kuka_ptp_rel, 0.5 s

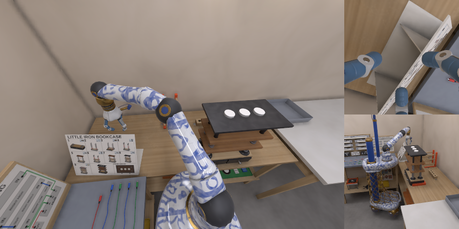R joints -19 55 59 58 -44 86 -107, 474 413 1071, -1 0 -100, -99 11 1, 56, tips 0 -36 147, 31 18 146, -31 18 147. Torso joints 580. Base. Head -6 46. Camera 20 144 1606, 69 -7 -72, -10 -100 0

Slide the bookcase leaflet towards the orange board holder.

PTP_REL {A1 -0.62, A2 0.21, A3 -0.04, A4 0.07, A5 -0.24, A6 -0.33, A7 -0.35}
GRIP(56.2)
